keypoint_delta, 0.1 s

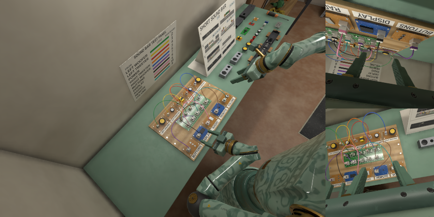R 321 565 477, -41 86 32, 62 1 78, 60. L 184 764 248, -64 55 54, -64 0 -77, 60. Base. Camera 869, -6 87 49, 100 6 0

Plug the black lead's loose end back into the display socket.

R500500500 L488450502514524489514523489 B500500500
